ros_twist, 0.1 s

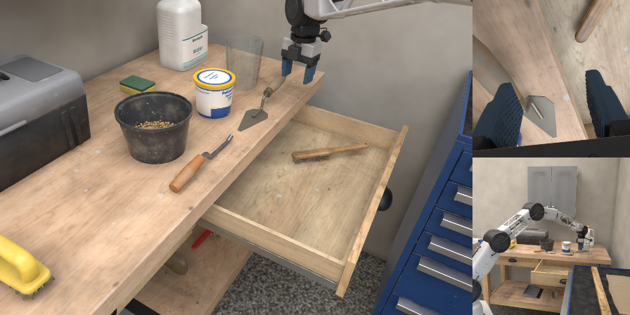R 1108 133 985, 0 0 -100, -81 -58 0, 62. Camera 180 591 1437, 77 -24 -60, -26 -96 5

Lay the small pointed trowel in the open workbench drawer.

twist: {linear: {x: 0.092, y: 0.128, z: -0.008}, angular: {x: -0.01, y: 0.00, z: 0.42}}
gripper: {position: 0.062}
